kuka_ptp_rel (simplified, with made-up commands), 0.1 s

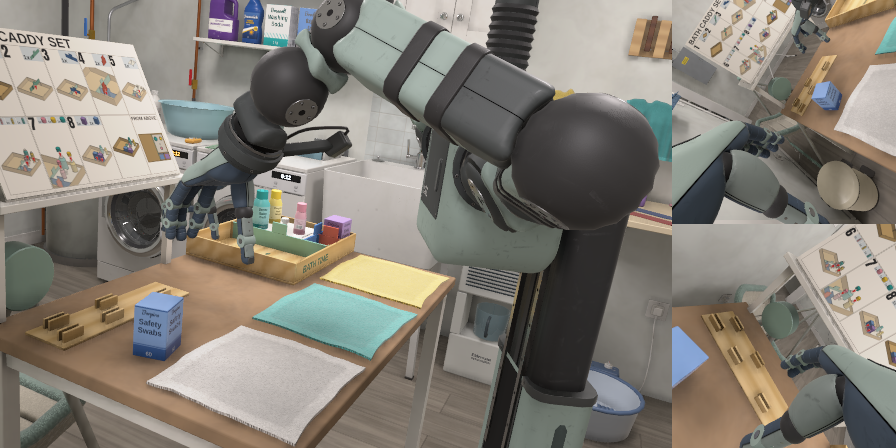R joints 144 -13 20 114 22 4 30, 516 -100 183, 0 -1 -100, 98 -20 1, 78, tips 13 -6 104, 20 85 105, 5 85 105, -8 34 56. L joints 142 79 65 125 68 -17 -76, 409 277 285, 0 0 -100, -76 64 0, 81, tips 13 10 103, 18 -89 104, 3 -89 105, -11 -90 102. Torso joints 753. Base. Camera 309 889 480, -4 -97 -25, -99 1 12

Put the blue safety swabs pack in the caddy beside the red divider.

R: PTP_REL {A1 -1.65, A2 -0.01, A3 2.70, A4 -2.27, A5 3.04, A6 -0.78, A7 -0.21}
R: GRIP(77.2)
L: PTP_REL {A1 -0.01, A2 0.03, A3 -0.01, A4 0.05, A5 -0.01, A6 0.03, A7 0.01}
